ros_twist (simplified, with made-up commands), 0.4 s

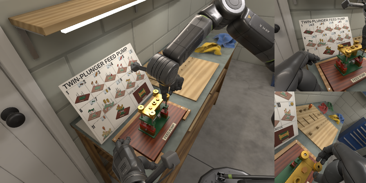R 478 -122 164, 0 0 -100, -19 -98 0, 26, tips 15 26 124, 24 67 125, 6 67 125, -10 42 58, -22 41 53. L 519 139 152, -13 -60 -79, -89 43 -18, 96, tips 15 12 123, 21 -106 124, 4 -106 125, -13 -107 122, -28 -104 102. Base. Camera 426 362 610, 26 -71 -65, -96 -28 -8

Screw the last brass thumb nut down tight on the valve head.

right_twist: {linear: {x: 0.003, y: -0.001, z: 0.002}, angular: {x: 0.01, y: -0.01, z: 1.52}}
right_gripper: {position: 0.027}
right_thumb: {thumb_x: 0.000, thumb_y: 0.000, thumb_z: 0.000}
right_index: {index_x: 0.000, index_y: 0.000, index_z: 0.000}
right_middle: {middle_x: 0.000, middle_y: 0.003, middle_z: -0.002}
right_ring: {ring_x: 0.000, ring_y: -0.004, ring_z: 0.014}
right_little: {little_x: 0.001, little_y: -0.004, little_z: 0.006}
left_twist: {linear: {x: 0.001, y: 0.001, z: 0.000}, angular: {x: 0.00, y: 0.00, z: 0.00}}
left_gripper: {position: 0.096}
left_thumb: {thumb_x: 0.000, thumb_y: 0.000, thumb_z: 0.000}
left_index: {index_x: 0.000, index_y: 0.000, index_z: 0.000}
left_middle: {middle_x: 0.000, middle_y: 0.000, middle_z: 0.000}
left_ring: {ring_x: 0.000, ring_y: 0.000, ring_z: 0.000}
left_little: {little_x: 0.000, little_y: 0.000, little_z: 0.000}
cmd_vel: {linear: {x: 0.000, y: 0.000}, angular: {z: 0.000}}
